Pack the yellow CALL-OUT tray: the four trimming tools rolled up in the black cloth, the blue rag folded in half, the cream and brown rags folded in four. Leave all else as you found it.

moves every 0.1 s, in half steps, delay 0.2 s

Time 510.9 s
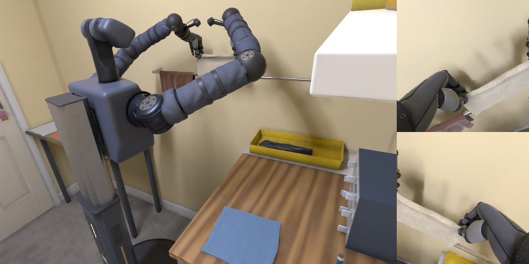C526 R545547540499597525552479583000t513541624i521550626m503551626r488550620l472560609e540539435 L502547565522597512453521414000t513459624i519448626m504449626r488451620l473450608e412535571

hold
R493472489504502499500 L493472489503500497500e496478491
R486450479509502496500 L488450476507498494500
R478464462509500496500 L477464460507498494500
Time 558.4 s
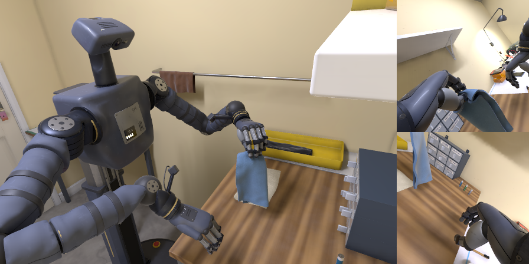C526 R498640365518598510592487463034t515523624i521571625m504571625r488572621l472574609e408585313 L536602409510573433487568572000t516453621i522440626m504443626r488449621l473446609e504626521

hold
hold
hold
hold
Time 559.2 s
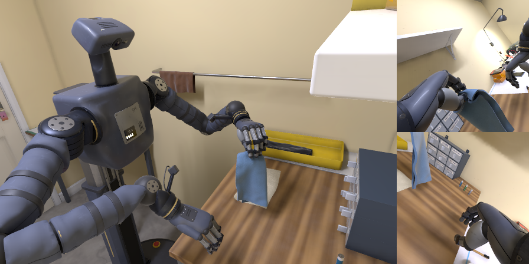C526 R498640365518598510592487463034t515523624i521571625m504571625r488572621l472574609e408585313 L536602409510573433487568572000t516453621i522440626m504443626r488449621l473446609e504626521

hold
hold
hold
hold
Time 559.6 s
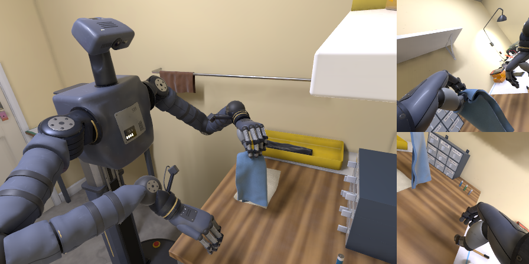C526 R498640365518598510592487463034t515523624i521571625m504571625r488572621l472574609e408585313 L536602409510573433487568572000t516453621i522440626m504443626r488449621l473446609e504626521

hold
hold
hold
hold
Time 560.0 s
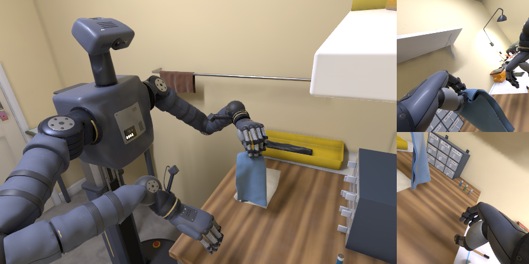C526 R498640365518598510592487463034t515523624i521571625m504571625r488572621l472574609e408585313 L536602409510573433487568572000t516453621i522440626m504443626r488449621l473446609e504626521

hold
hold
hold
hold
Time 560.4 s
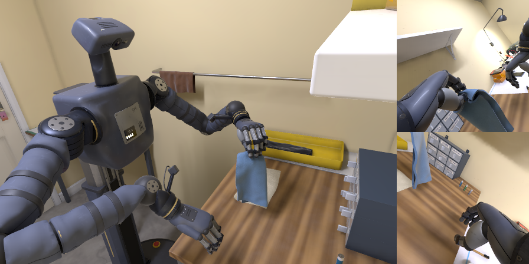C526 R498640365518598510592487463034t515523624i521571625m504571625r488572621l472574609e408585313 L536602409510573433487568572000t516453621i522440626m504443626r488449621l473446609e504626521

hold
hold
L503500503498498501500
L518494520496488499500
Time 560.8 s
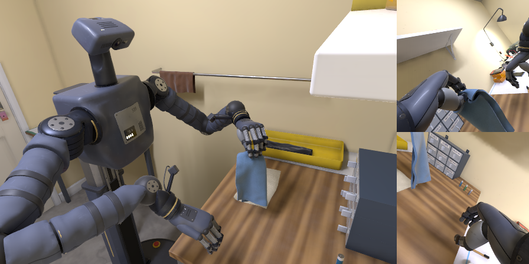C526 R498640365518598510592487463034t515523624i521571625m504571625r488572621l472574609e408585313 L536602409510573433487568572000t516453621i522440626m504443626r488449621l473446609e504626521

L534490537495480497500
L543488545493476496500
L545488546493476496500
L545490544495476495500
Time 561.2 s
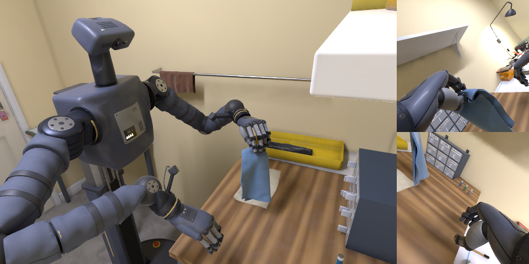C526 R498640365518598510592487463034t515523624i521571625m504571625r488572621l472574609e408585313 L542601414518571432480570568000t516453621i522440626m504443626r488449621l473446609e502627524

L545492544495476495500
L545492544493476496500
L545494544493476498500
L545496544495476497500
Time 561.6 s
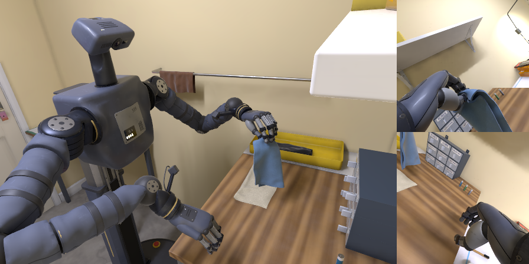C526 R498640365518598510592487463034t515523624i521571625m504571625r488572621l472574609e408585313 L552598424533567433471574560000t515453621i522440626m504442626r488449621l473446609e498628529

L547494544497476495500
L546496542497478495500
L546496542497478497500
L548496543497478497500
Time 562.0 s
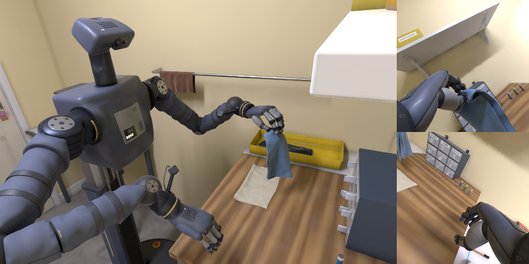C526 R498640365518598510592487463034t515523624i521571625m504571625r488572621l472574609e408585313 L563597434546563437463578551000t515453621i522440626m504442626r488449621l473446609e494630530

L548496543495478495500
L546498542495476495500
L546498542497476497500
L544498542497478497500
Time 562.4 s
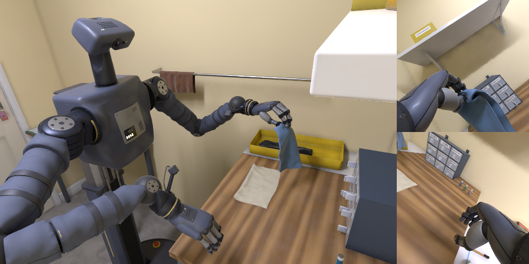C526 R498640365518598510592487463034t515523624i521571625m504571625r488572621l472574609e408585313 L574596444558559444458580542000t515453621i522440626m504442626r488449621l473446609e492632530

L545498544497478495500
L545500546497478495500
L545500546497478495500
L545500544497478497500
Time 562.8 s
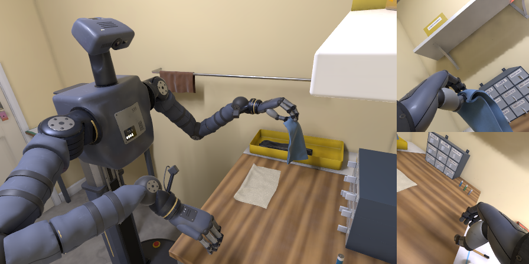C526 R498640365518598510592487463034t515523624i521571625m504571625r488572621l472574609e408585313 L584596454568556453454583532000t515453621i522440626m504442626r488449621l473446609e490635526

L545500546497480497500
L544500549499482496500
L545500552499484496500
L545500552499484498500
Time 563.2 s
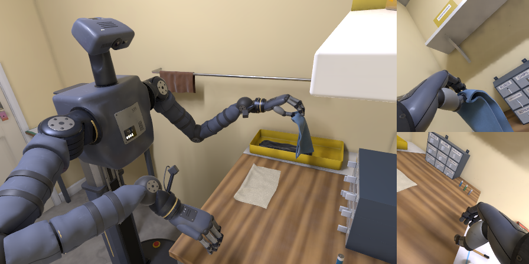C526 R498640365518598510592487463034t515523624i521571625m504571625r488572621l472574609e408585313 L595596465576553463452585523000t514453621i522440626m504442626r488449621l473446609e490636522

L542500551499482496500
L539502548499482496500
L538502544499482498500
L535502540499484498500
